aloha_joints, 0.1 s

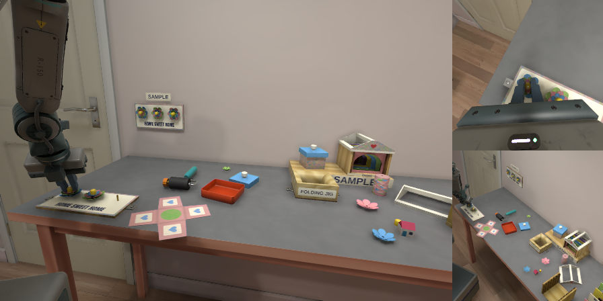R joints 47 29 49 140 55 -18 108, 494 -8 34, 50 5 -86, 12 -99 0, 13. Torso joints 381. Base. Camera -142 -286 294, 94 -23 -26, -23 -97 2
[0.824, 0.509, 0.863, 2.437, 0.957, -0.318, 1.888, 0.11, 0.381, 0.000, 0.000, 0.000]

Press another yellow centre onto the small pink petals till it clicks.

[0.822, 0.501, 0.862, 2.439, 0.964, -0.312, 1.885, 0.00, 0.382, 0.000, 0.000, 0.000]
